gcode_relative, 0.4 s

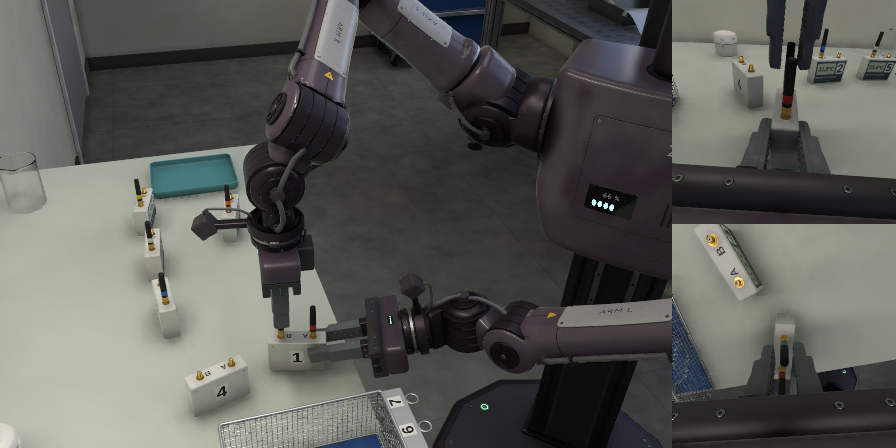R 456 -378 100, 0 0 -100, -78 -62 0, 18. L 431 -335 39, 49 -85 -21, -87 -50 0, 25. Camera 1002 8 692, -73 -40 -56, -49 87 1

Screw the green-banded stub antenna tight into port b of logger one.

T1 G91 G1 X-0.4 Y0.2 Z0.1 A-0.2 B0.1 C51.4 S18.3
T2 G91 G1 X0.0 Y0.0 Z0.0 A0.0 B0.0 C0.0 S0.3
